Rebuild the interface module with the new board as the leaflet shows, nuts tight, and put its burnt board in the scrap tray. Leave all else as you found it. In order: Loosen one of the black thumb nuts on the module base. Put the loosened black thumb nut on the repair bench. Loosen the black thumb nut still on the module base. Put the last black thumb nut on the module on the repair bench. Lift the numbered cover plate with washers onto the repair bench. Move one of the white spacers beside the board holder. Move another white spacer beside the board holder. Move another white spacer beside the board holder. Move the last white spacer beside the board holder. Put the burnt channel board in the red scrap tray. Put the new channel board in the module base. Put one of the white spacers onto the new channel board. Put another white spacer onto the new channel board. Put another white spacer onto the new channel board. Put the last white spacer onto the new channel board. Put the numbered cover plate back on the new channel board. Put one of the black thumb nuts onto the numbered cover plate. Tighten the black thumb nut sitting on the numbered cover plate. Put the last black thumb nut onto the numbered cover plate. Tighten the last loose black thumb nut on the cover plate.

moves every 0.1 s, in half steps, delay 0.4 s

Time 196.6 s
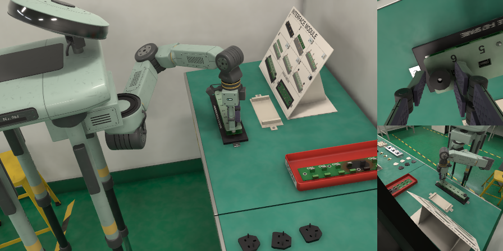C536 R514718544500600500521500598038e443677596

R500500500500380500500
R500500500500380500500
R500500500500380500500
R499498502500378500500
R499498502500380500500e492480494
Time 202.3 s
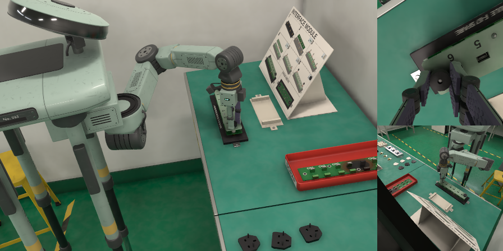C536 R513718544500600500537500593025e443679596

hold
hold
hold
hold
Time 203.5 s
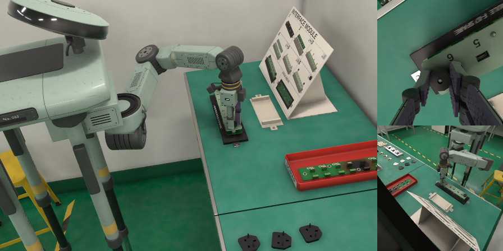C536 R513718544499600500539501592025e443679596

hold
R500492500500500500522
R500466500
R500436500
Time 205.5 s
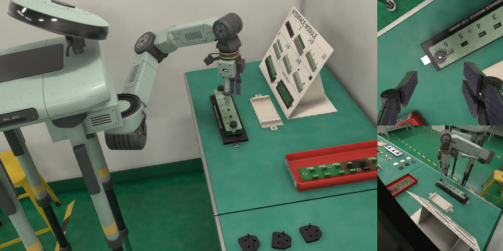C536 R514691544500600500539500592061e446664592

hold
hold
hold
hold
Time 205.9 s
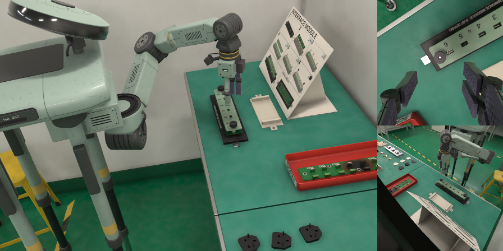C536 R514691544500600500539500592061e446664592

hold
hold
hold
hold
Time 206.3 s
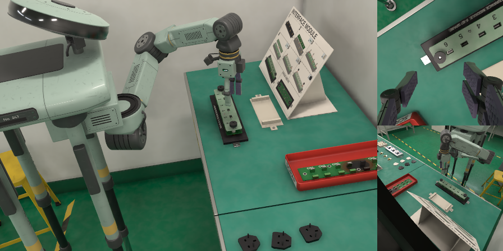C536 R514691544500600500539500592061e446664592

done
